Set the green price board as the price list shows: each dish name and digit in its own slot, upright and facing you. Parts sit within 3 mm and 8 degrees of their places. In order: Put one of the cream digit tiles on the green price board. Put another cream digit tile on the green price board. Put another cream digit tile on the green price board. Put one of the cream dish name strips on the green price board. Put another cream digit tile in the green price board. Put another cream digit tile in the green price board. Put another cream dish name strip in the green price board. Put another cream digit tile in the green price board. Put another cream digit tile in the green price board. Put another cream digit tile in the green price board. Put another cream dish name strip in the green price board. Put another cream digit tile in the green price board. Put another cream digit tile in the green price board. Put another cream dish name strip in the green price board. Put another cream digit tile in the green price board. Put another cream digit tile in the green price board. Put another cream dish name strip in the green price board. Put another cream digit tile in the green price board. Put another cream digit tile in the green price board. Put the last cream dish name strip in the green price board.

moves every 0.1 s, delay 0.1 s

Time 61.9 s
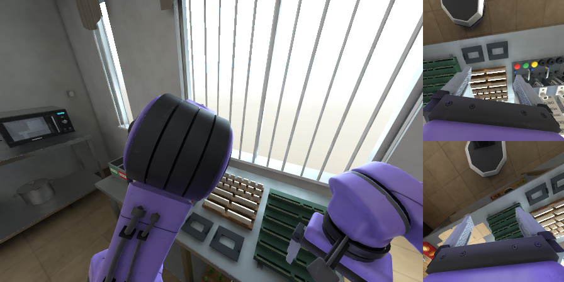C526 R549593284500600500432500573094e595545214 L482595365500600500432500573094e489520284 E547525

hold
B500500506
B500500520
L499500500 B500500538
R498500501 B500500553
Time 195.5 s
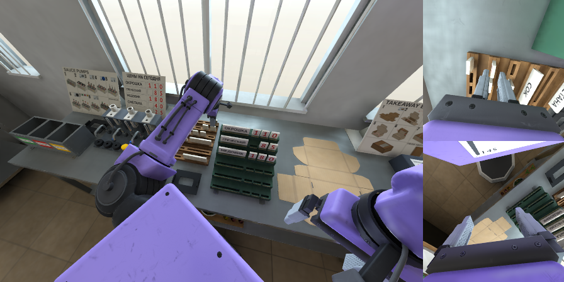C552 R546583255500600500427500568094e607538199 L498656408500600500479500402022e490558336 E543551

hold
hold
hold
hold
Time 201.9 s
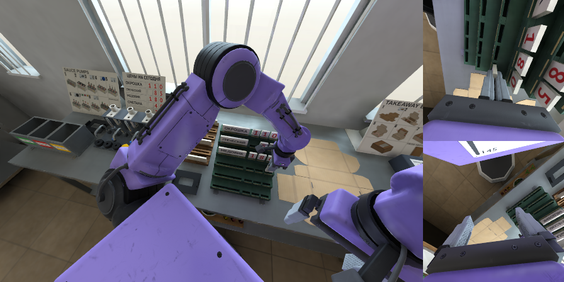C552 R546583255500600500427500568094e607538199 L562643324500600500521500598007e502531309 E543551

L500506500
L500506500
L500506500
L500506500
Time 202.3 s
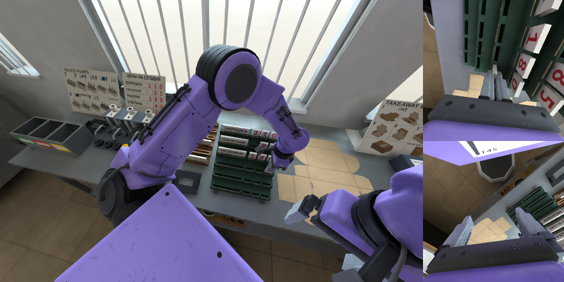C552 R546583255500600500427500568094e607538199 L562645324500600500521500598007e503533309 E543551

L500506500
L500506500
L500506500
L500505500
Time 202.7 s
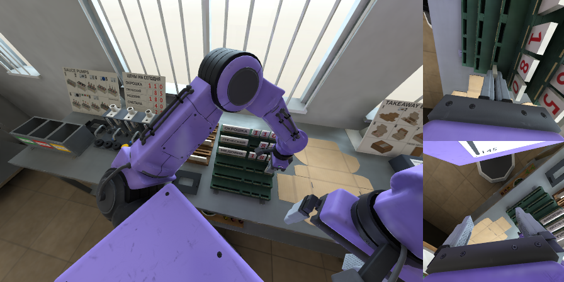C552 R546583255500600500427500568094e607538199 L562647324500600500521500598007e504534309 E543551

hold
hold
hold
L500500500500500500515
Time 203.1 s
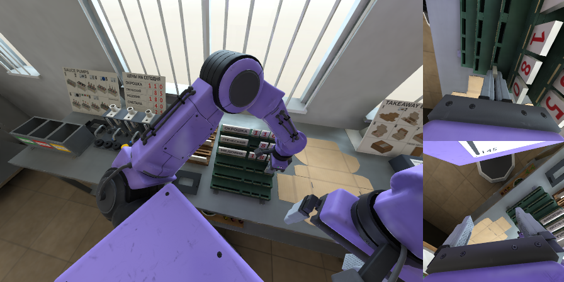C552 R546583255500600500427500568094e607538199 L562649324500600500521500598007e505535309 E543551

hold
hold
hold
L500499500
L500494499
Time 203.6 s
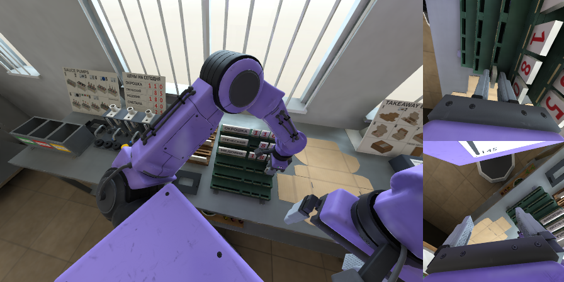C552 R546583255500600500427500568094e607538199 L562649324500600500521500598022e505535309 E543551

L499486500500500500505
L499473500500499500500
L497460502500498500506
L493446508500493500500
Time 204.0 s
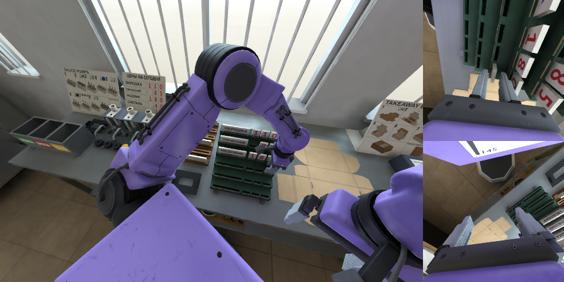C552 R546583255500600500427500568094e607538199 L562644324500600500521500598027e502532309 E543551

L486438516501486500503
L474441528501476500500
L463451539502466500500
L453469549502458499500
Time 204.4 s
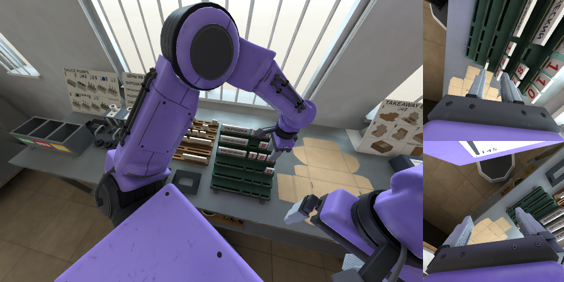C552 R546583255500600500427500568094e607538199 L556621332501600502499498600035e492521306 E543551

L448483555502452499500
L445495559502449498500
L444500560502448498500
L443502560502449497500
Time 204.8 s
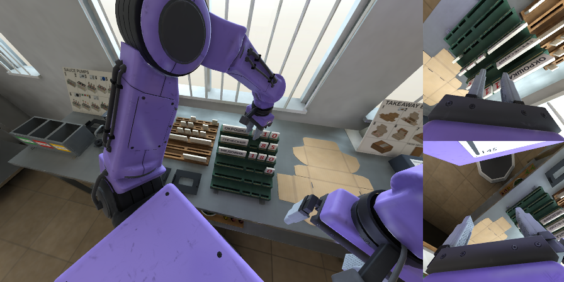C552 R546583255500600500427500568094e607538199 L539614349502600504449497586035e482514304 E543551

L443502560503449496500
L443501560503448496500
L444502560503448496500
L444502559502448495500
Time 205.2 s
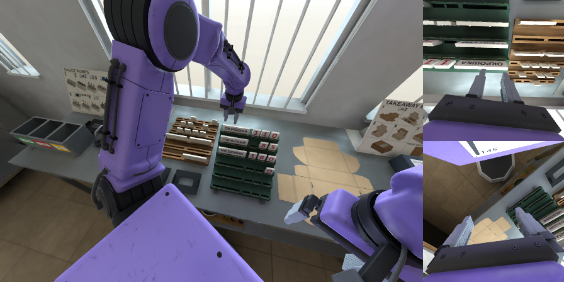C552 R546583255500600500427500568094e607538199 L516615373502600509404500528035e478515307 E543551

L444502560502449494500
L443502560502449494500
L443502560503449494500
L443504560503449494500
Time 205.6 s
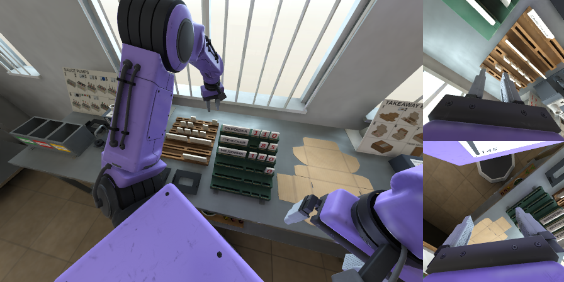C552 R546583255500600500427500568094e607538199 L495616395503599512407508463035e476519316 E543551

L444508559502449493500
L447520556502452492500
L451534551502457493500
L460550541502465494500
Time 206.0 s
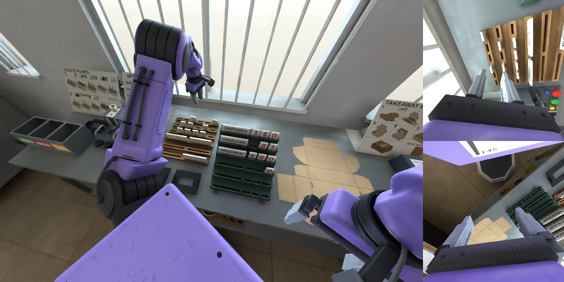C552 R546583255500600500427500568094e607538199 L475620416504599516448515416035e472530329 E543551

L470560531502474496500
L482562519502484497500
L489558511502491499500
L495549505
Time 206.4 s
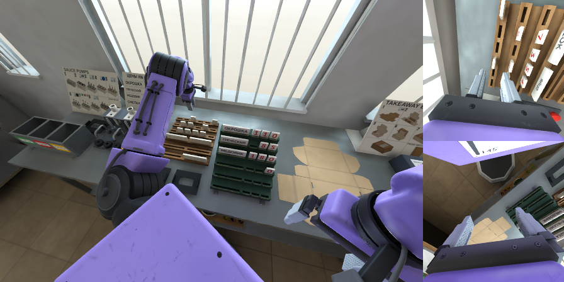C552 R546583255500600500427500568094e607538198 L465641426504598518477518404035e468548341 E543551

L498539502501498500500
L499527501
L500517500
L500508500
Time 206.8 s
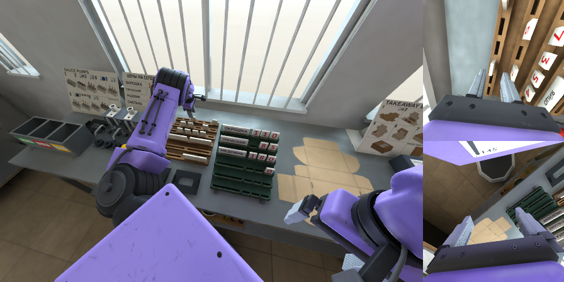C552 R546583255500600500427500568094e607538198 L464655427504598518480519404035e467558345 E543551

hold
hold
L500500500
hold
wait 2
